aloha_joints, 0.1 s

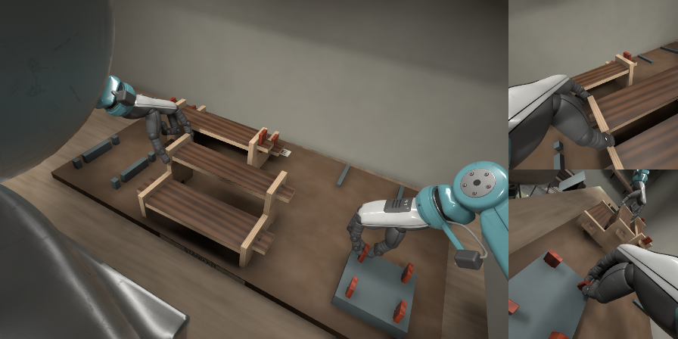R joints 71 57 -60 92 107 -78 -61, 483 -259 77, 1 0 -100, 1 100 0, 3, tips 15 37 124, 22 56 125, 4 55 126. L joints 114 63 -115 125 59 -41 88, 487 169 123, 0 -47 -88, -100 0 0, 46, tips 16 -4 125, 16 -84 125, 7 -45 62. Torso joints 295. Camera 67 -211 547, 69 32 -65, 48 -87 8
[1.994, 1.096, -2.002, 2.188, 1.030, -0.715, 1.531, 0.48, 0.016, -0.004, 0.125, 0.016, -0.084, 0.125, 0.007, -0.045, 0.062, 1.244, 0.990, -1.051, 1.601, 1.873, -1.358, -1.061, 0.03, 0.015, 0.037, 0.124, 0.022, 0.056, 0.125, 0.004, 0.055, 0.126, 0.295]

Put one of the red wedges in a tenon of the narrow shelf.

[1.985, 1.093, -2.007, 2.184, 1.021, -0.716, 1.537, 0.32, 0.016, -0.034, 0.121, 0.018, -0.056, 0.120, 0.007, -0.045, 0.062, 1.258, 0.987, -1.046, 1.599, 1.877, -1.374, -1.050, 0.00, 0.017, 0.053, 0.119, 0.021, 0.047, 0.122, 0.004, 0.049, 0.123, 0.295]
